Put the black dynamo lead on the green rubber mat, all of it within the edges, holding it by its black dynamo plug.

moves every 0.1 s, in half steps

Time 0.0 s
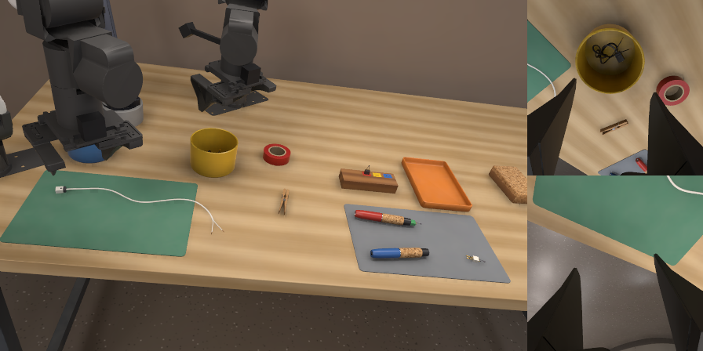C536 R442603384500600501574499567075 L487603444499600500575501566075

R500500500500500500491
R526502516497496490500 L511500509
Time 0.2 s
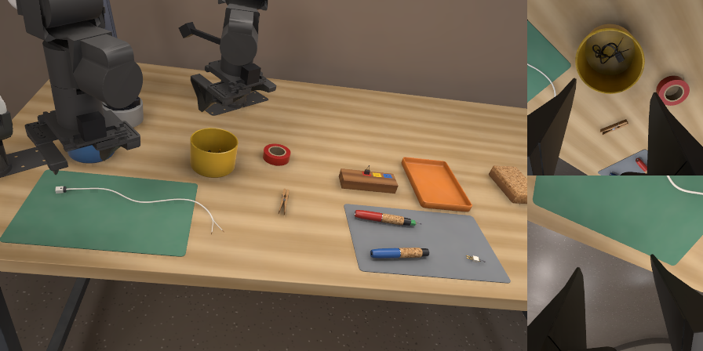C536 R442603384500600501574499567066 L487603444499600500575501566075

R567506541494490475488 L529500521
R606510572491482463500 L553498539
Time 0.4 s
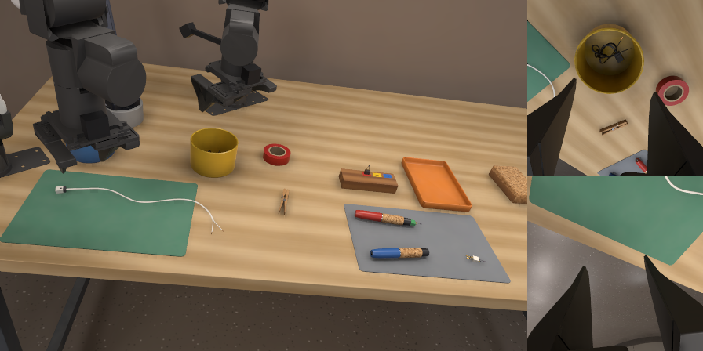C536 R444603385502600500573498568057 L488603445499600501575500566075

R634512604489472453490 L576496558
R647510624487466446500 L596488572
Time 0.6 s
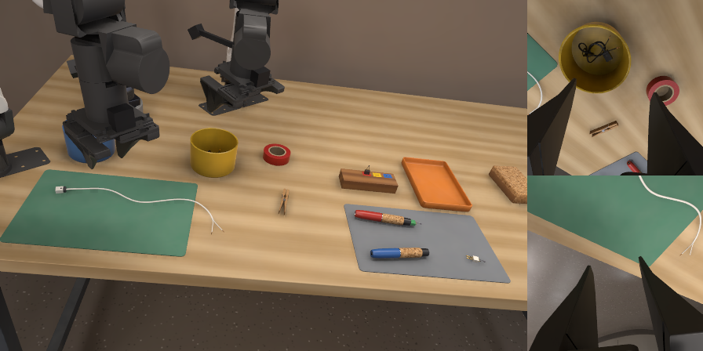C536 R452605392510600499567494574047 L493604449499600503574499567075

R648508633485464445491 L609484581
R644516634487462446500 L615486586
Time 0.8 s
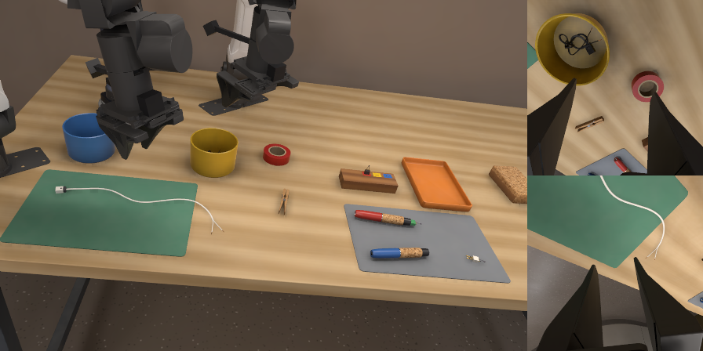C536 R461606401520598498558490581038 L500602454499600502573499569075

R639526634486458450491 L619490592
R636534634486456453500 L616492589
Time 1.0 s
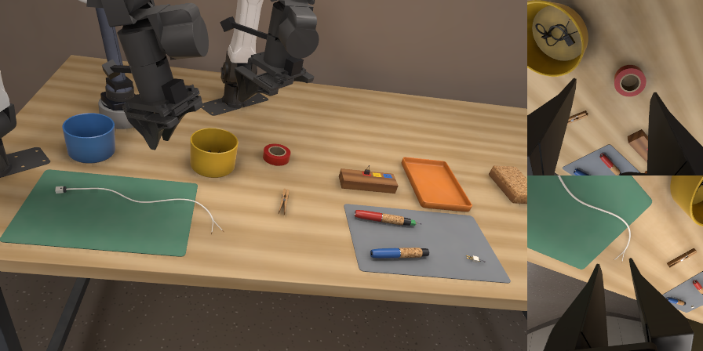C536 R469607411529596498548487587029 L508602460499600502572499570075

R632534636485452455493 L611492586
R632532636485452458500 L599492578
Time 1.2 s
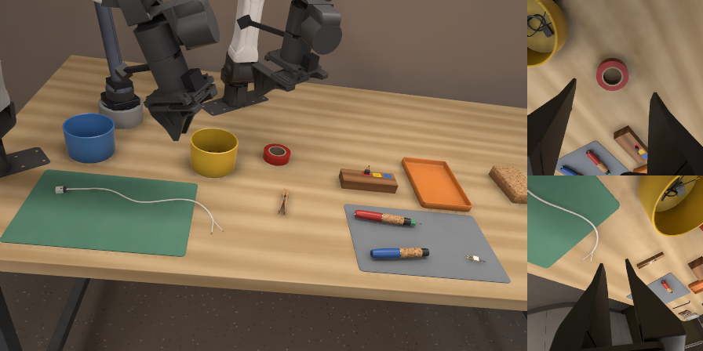C536 R476608421539592500536485592022 L517601465499600502571500570075

R629530630485454458500 L585492570
R612532617489458463500 L563494555
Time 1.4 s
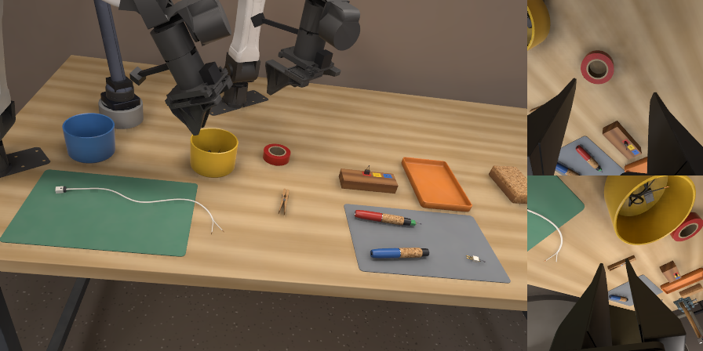C536 R484611430545589503525485596022 L523601470499600501572500570075

R590536599491466470500
R561542577492474481500
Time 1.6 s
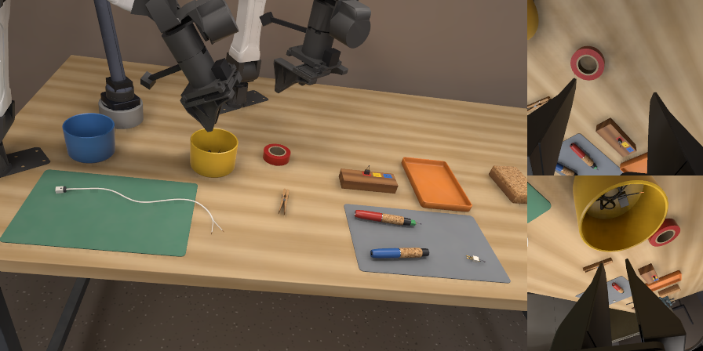C536 R488612436549587505517485597022 L526601472499600501573500569075

R530556555494480495500
R509560533493488505500 L497498510
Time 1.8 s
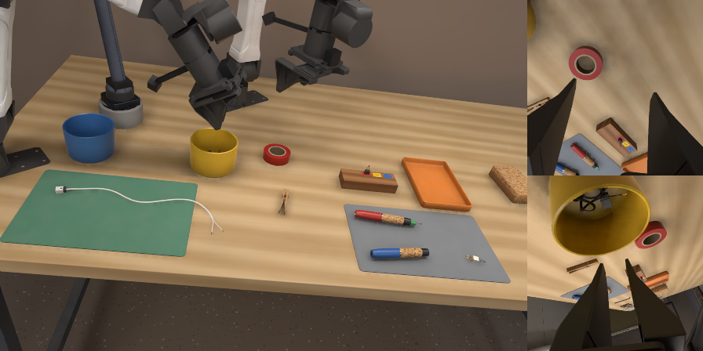C536 R492614442553585507511485598022 L527601472499600501574500567075

R496554518
hold
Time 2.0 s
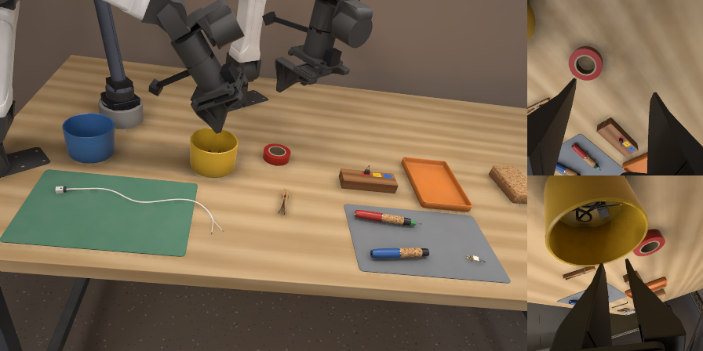C536 R492617443551585507510486599022 L527601472499600501575500566075

hold
R500524503496496502500
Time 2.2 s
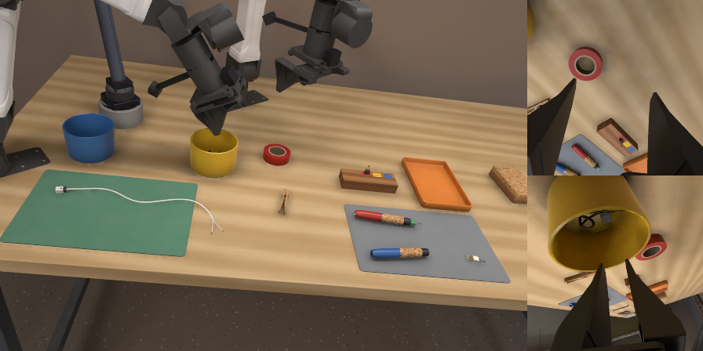C536 R491618443550586507510486599022 L527601473499600501575500566075

R512544507496492499500
R523568513497486498500
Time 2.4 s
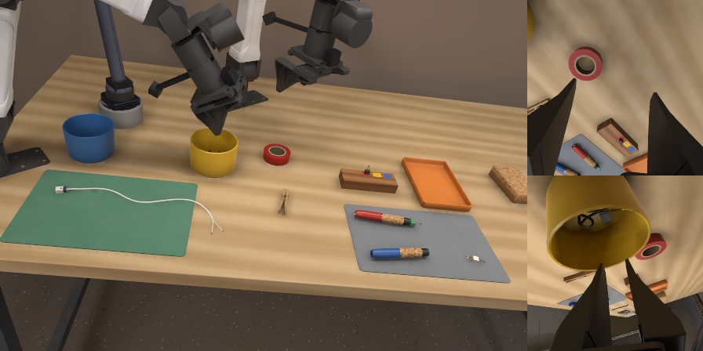C536 R491618443551586507509486599022 L527601473499600501575500566075

R523592513497484500500
R513608513496486505500
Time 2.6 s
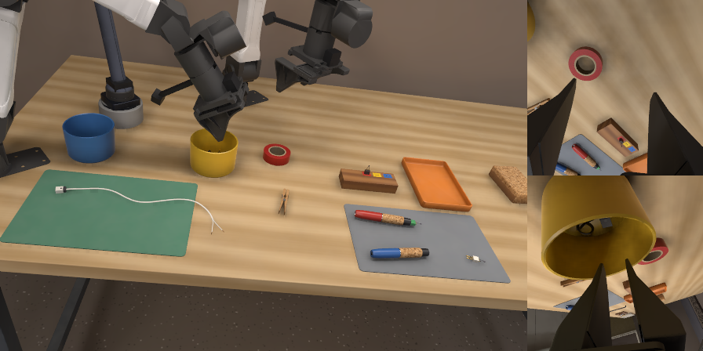C536 R493623444551586508507487599022 L527601473499600501575500566075

R500602510497488510500
R489584507497492510500
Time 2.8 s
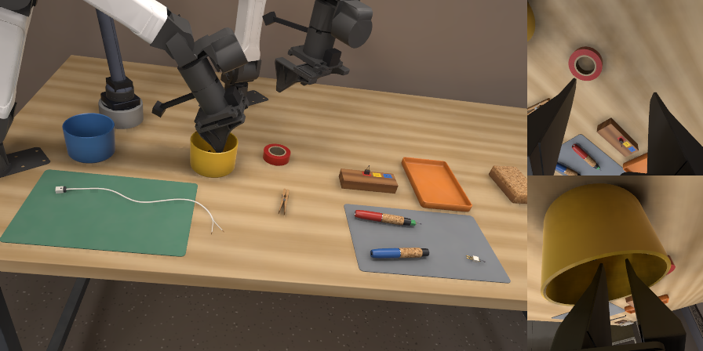C536 R493630444548587508505489599022 L527601473499600501575500566075

R489558507
hold
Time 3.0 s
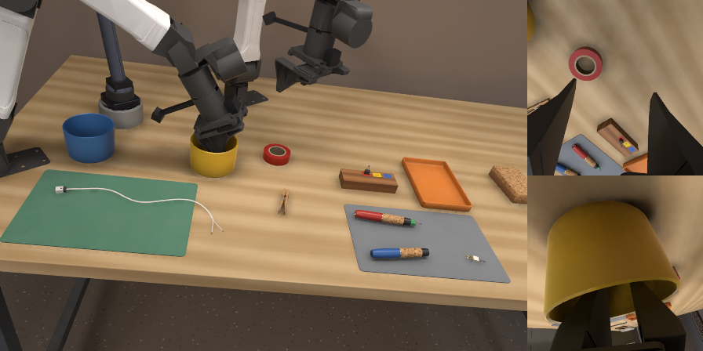C536 R492633443547588507505489599022 L527601473499600501575500566075

R495526509500496503500
hold
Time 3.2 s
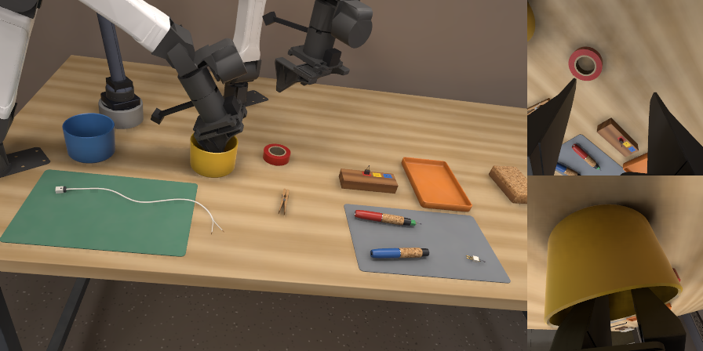C536 R492634444547588507505489599022 L527601473499600501575500566075

hold
R503522512503498502500
R509524517506500499500
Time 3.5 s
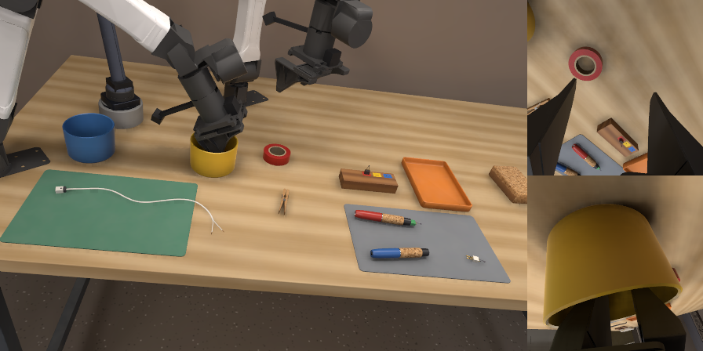C536 R492634444547588507505489599022 L527601473499600501575500566075

R509528517506502499500
R506530518
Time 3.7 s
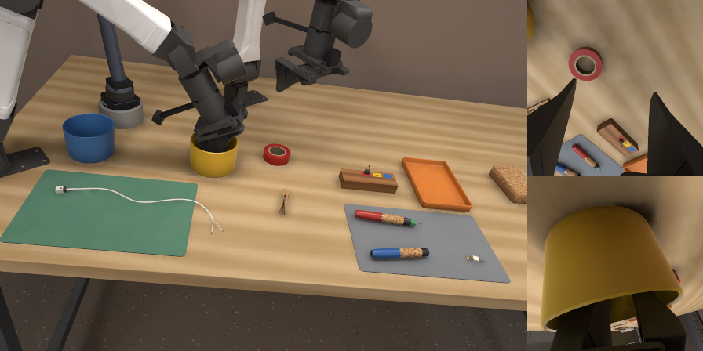C536 R493635444547588508505489599022 L527601473499600501575500566075

R503532515
R497532513503500502500
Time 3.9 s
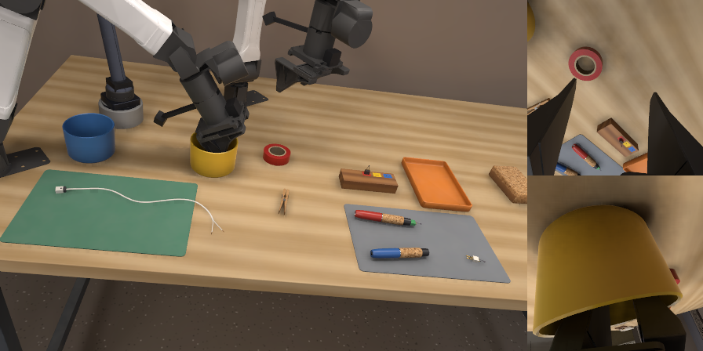C536 R494635445548587508505488599022 L527601473499600501575500566075

hold
hold
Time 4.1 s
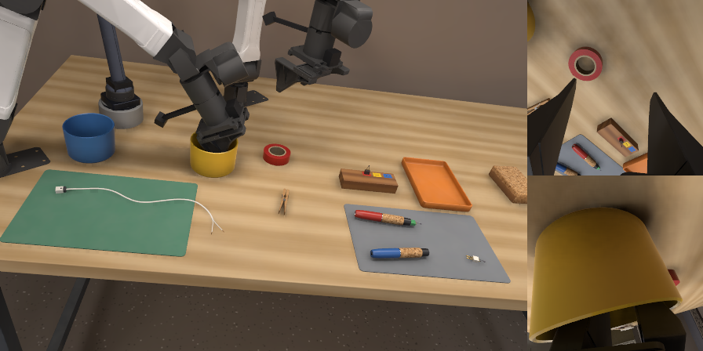C536 R494636445548587508505488599022 L527601473499600501575500566075

hold
R493522509502500504478
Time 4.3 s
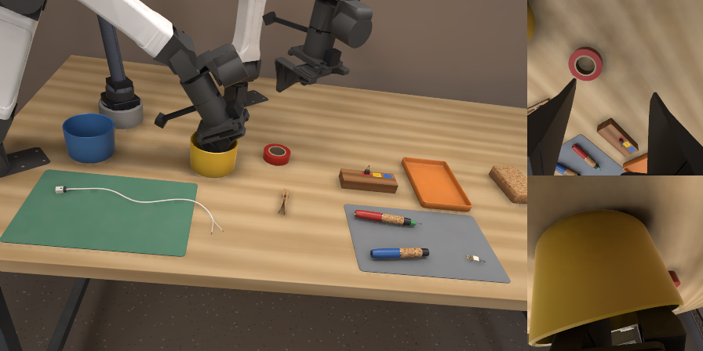C536 R494636445548587508505488599022 L527601473499600501575500566075

hold
hold
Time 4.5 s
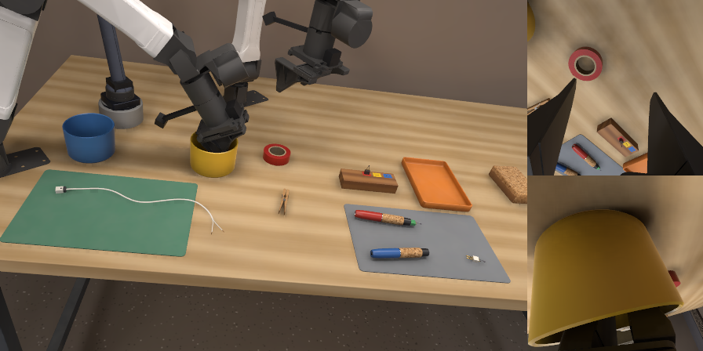C536 R494636445548587508506488599011 L527601473499600501575500566075

hold
hold
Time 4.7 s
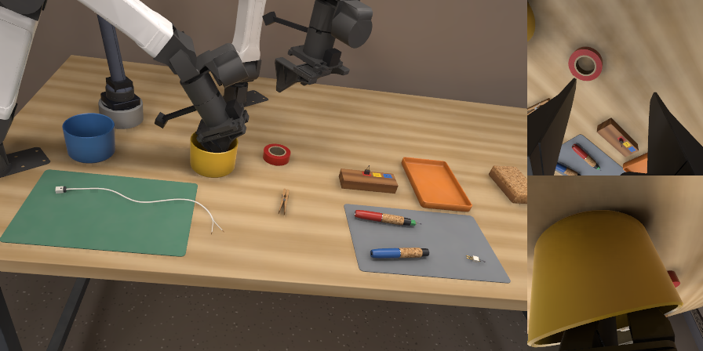C536 R494636445548587508506487599011 L527601473499600501575500566075

hold
hold
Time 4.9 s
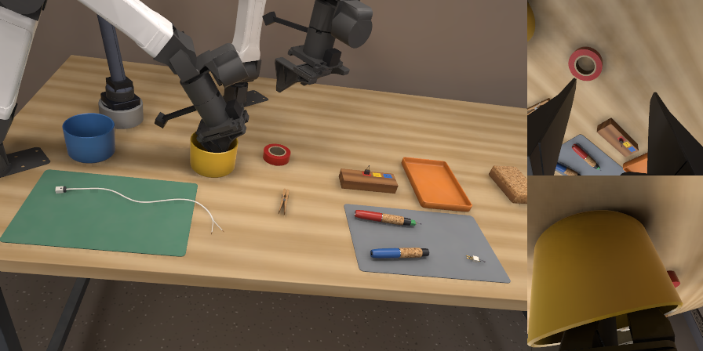C536 R494636445548587508506487599011 L527601473499600501575500566075

hold
R483480499499498507500
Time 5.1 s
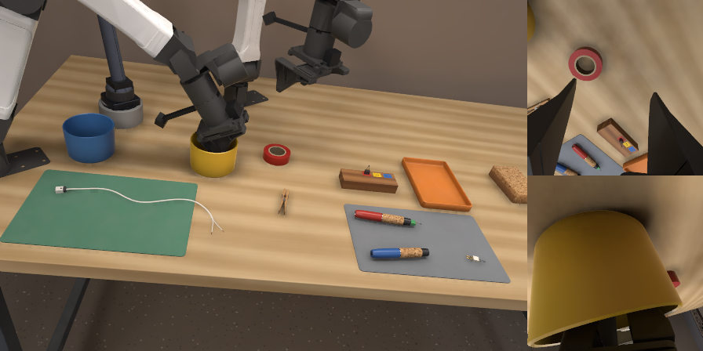C536 R494636445548587508506487599011 L527601473499600501575500566075

R475440493498498509500
R470406484497500510500
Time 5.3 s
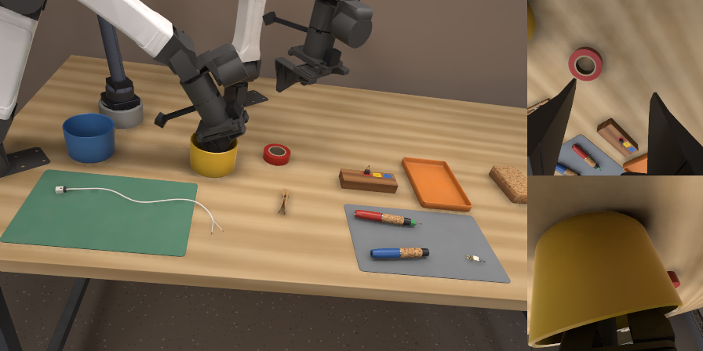C536 R493637445547588508506488599011 L527601473499600501575500566075

R469372475495504506500
R476346466495508496500
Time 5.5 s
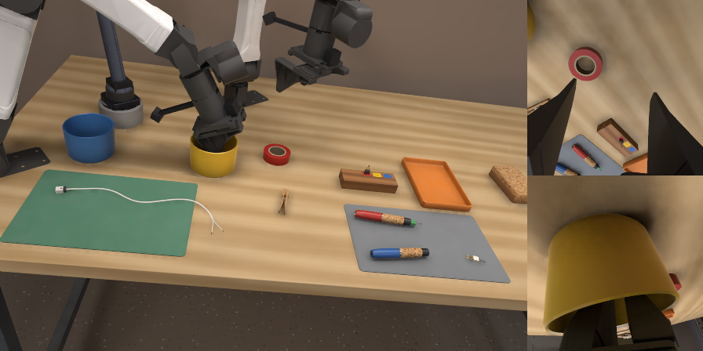C536 R491633444543590507507489599011 L527601473499600501575500566075

R470344454495512491500
R446380426491514493500
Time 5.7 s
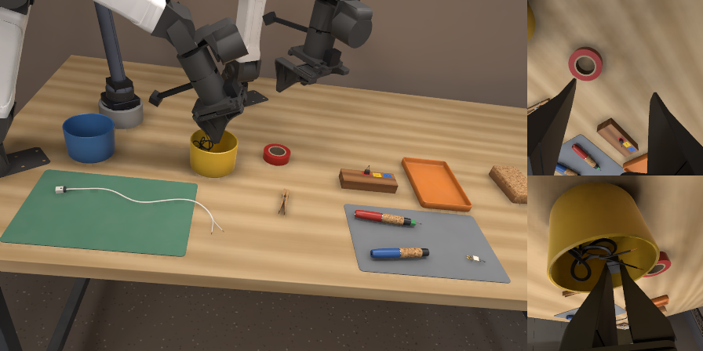C536 R491624443546589507507489599011 L527601473499600501575500566075

R420422401487514497500
R402456382486516499500
